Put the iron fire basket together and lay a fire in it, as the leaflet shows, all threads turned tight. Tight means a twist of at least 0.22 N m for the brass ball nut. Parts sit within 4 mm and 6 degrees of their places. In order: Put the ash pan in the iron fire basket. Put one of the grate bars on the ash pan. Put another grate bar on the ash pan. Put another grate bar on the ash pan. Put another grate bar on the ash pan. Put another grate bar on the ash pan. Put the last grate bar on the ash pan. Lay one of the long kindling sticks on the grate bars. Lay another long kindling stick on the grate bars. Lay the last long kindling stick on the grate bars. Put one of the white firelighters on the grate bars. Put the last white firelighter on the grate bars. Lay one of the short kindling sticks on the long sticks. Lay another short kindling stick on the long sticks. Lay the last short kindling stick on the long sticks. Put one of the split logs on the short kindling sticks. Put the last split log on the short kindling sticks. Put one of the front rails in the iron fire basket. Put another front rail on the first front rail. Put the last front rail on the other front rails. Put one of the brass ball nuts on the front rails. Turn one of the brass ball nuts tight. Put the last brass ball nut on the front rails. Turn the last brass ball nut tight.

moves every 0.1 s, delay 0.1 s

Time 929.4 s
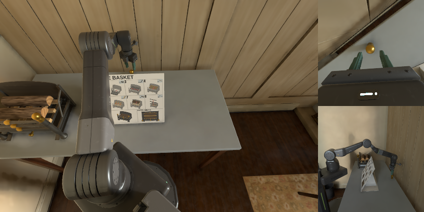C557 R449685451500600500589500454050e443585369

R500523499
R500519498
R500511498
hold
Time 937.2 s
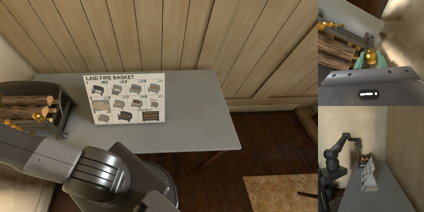C557 R280645328499600500415499447033e362563290

R502499499500545500500
R502499499500554500500
R502499499500555500500
R502499499500556500500
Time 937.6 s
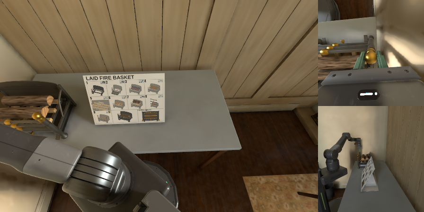C557 R279645328499600500401500516033e362563290

R502499499500556500500
R502499499500555500500
R502499499500555500500
R502499499500556500500
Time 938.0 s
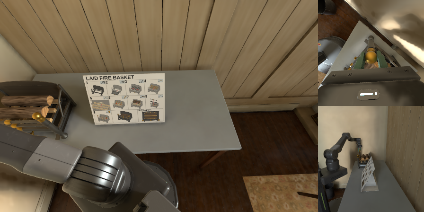C557 R279645328500600500444500583033e362564290

R501499499500556500500
R501499499500556500500
R501499499500555501500
R501499499500555501500
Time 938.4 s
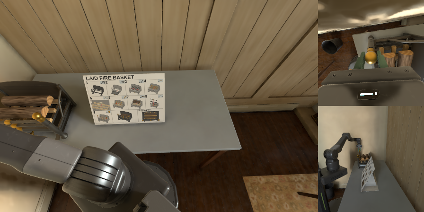C557 R279645328499600500522500598033e361564290

R501499499500556500500
R501499499500556500500
R501499499500555500500
R501499499500555500500
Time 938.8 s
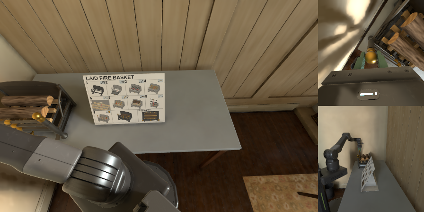C557 R279645328500600500586500551033e361564290

R501499499500556500500
R501499499500556500500
R501499499500552501500
R501499499500533501500
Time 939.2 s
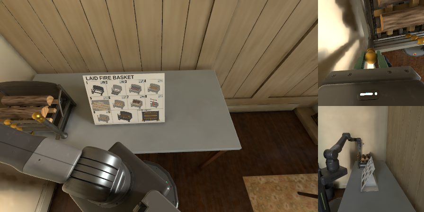C557 R279645328500600500597500474033e361564290

hold
hold
hold
R501498500500500500500
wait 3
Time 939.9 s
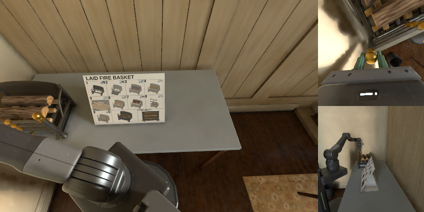C557 R279645328500600500593500464033e361564290

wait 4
R502499500500500500510
R502499500500500500508
hold
hold
R501499500500495500500
R501499500500475500500
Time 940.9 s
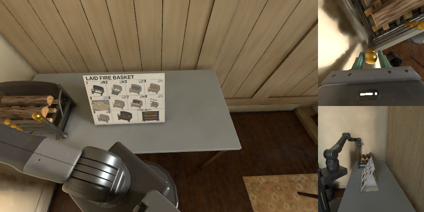C557 R279645328500600500594500467041e361564290

R501500499500456500500
R501499499500447500500
R501499500500444500500
R502499500500444500500
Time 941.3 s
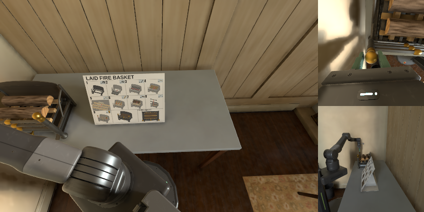C557 R279645328500600500592500538041e361564290

R502499500500444500500
R502499500500444500500
R502499500500445500500
R502499500500445500500
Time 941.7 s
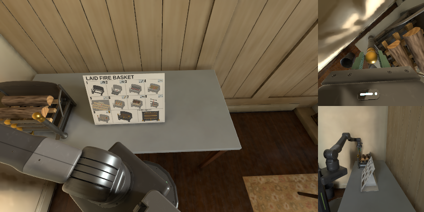C557 R279645328499600500534500594041e361564290

R502499500500444500500
R502499500500444500500
R501499500500444500500
R501499500500445500500
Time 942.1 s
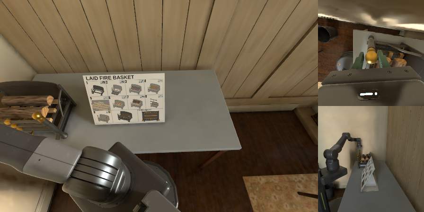C557 R279645328499600500454500589041e361563290

R502499500500445500500
R502499500500444500500
R502499501500444500500
R501499501500444500500
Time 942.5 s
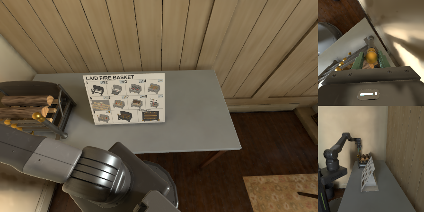C557 R279645328500600500403500526041e361564290

R501499500500445500500
R501499500500445500500
R501498500500449501460
R502498500500469501500
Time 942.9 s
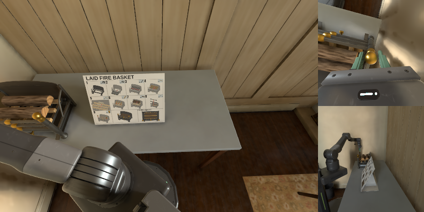C557 R279645328500600500414500449041e361564290

hold
R501500500500499500500
R501500500500505500500
R501500500500525500500
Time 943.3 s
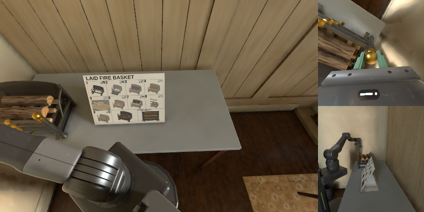C557 R279645328499600500418499443033e361564290

R501500500500545500500
R502500500500554500500
R502500500500556500500
R502500500500556500500
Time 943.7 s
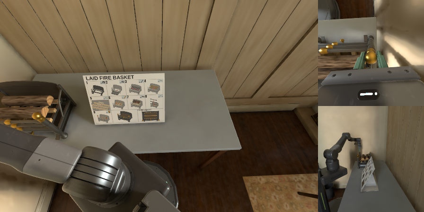C557 R279645328499600500401499513033e362564290

R502500500500556500500
R502500500500556500500
R502500500500556500500
R502500500500556500500
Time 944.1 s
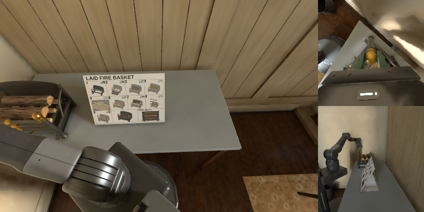C557 R279645328499600500443500582033e361564290

R503500500500555500500
R503500500500555500500
R503500500500556500500
R503500499500556500500
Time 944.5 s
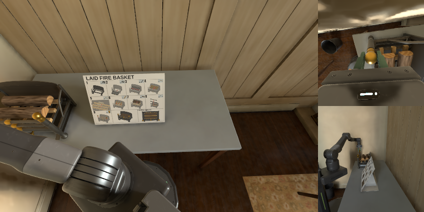C557 R279645328500600500522500598033e361564290

R503500499500556500500
R503500499500556500500
R503500499500556501500
R502500499500556501500
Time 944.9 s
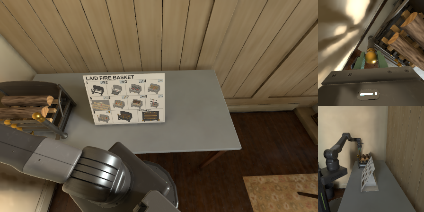C557 R279645328499600500587500550033e362564290

R502500499499555500500
R502500499499555500500
R502500499500551500500
R502500499500531500500
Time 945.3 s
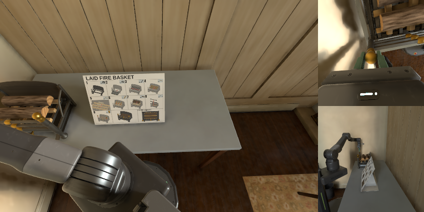C557 R279645328500600500596500473033e361564290

hold
hold
R501499500500500500500
hold
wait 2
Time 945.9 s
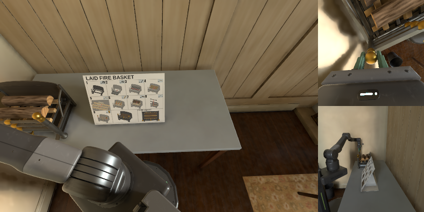C557 R279645328500600500593500464033e361564290

hold
R501499500500500500510
R501499500500500500508
hold
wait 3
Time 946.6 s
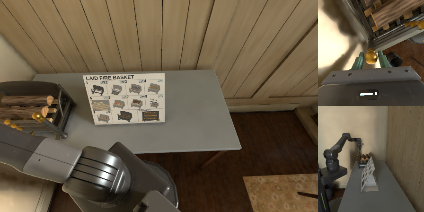C557 R279645328500600500593500464041e361564290

R502499500500489501500
R502499499500468501500
R502499499500451500500
R502499499500445500500
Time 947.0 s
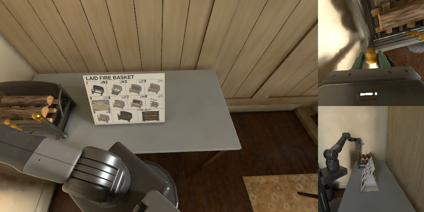C557 R279645328499600500600501504041e361564290

R501500500500444500500
R501499500500444500500
R502499500500445500500
R502499500500445500500
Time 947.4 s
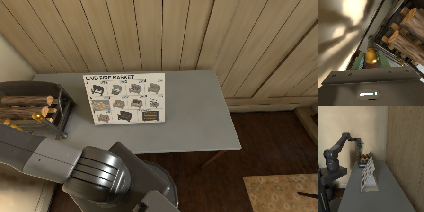C557 R279646328499600500565501576041e362564290

R502499500500444500500
R501499500500444500500
R501499500501444500500
R502499500501444500500
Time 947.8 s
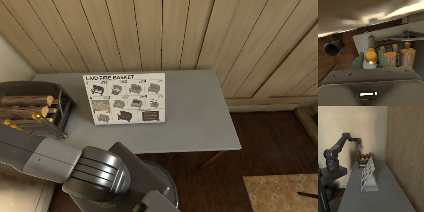C557 R279646328499600500487500599041e361564290

R502498500500445500500
R501499500500445500500
R501500500500444500500
R501499500500444500500
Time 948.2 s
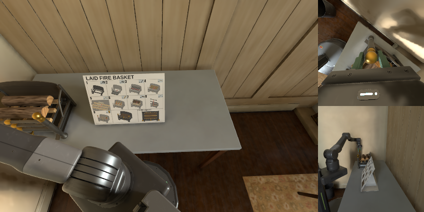C557 R279646328500600500418500558041e361564290

R502498501500445500500
R502499500500445500500
R501499500500444500500
R501499500500444500500
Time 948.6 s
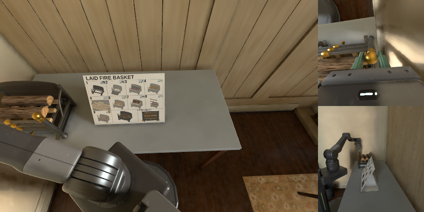C557 R279646328500600500402500479041e361564290

R501499500500455501460
R502498500500476501500
hold
hold
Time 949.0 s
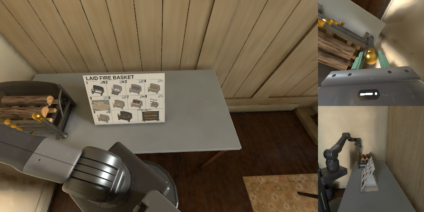C557 R279645328499600500419499441041e362563290

hold
hold
R501500500500511500500
R501500500500532500500
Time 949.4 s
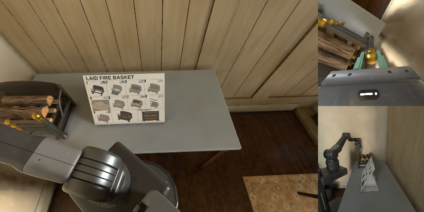C557 R279645328499600500416499446033e361563290

R501500500500549500500
R501500500500555500500
R502500500500555500500
R502500500500555500500
